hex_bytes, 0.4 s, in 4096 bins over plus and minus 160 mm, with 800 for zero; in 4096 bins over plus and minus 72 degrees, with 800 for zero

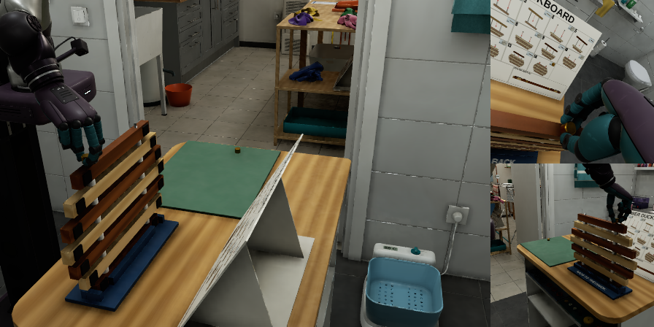R -289 391 833, 0 100 1, 82 1 -57, 8, tips 14 34 124, 24 57 126, 6 58 125, -10 40 63, -21 39 57. Base. Camera 689, 0 44 90, 100 0 0

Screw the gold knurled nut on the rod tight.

8087F6806807804C72FFF8008008008017F37FF8017EE8038028057D07F88077DD800800800
